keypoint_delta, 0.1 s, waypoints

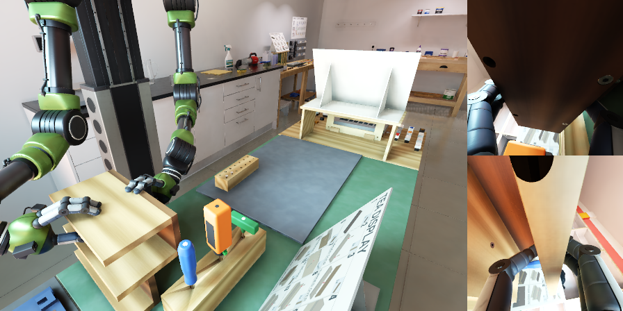R -295 344 399, 91 -10 39, -8 -99 -7, 8, tips 0 -11 144, 12 13 146, -12 14 147. L -238 390 468, -29 -9 -95, -6 100 -8, 104, tips 0 60 147, 12 -61 147, -12 -62 147. Base. Camera 534, -1 46 89, 100 1 0

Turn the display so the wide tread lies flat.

R498500500499496500501511501t500499500i500499500m500499500 L500499500501485501500515499t500448492i500543498m500545497 B500500500
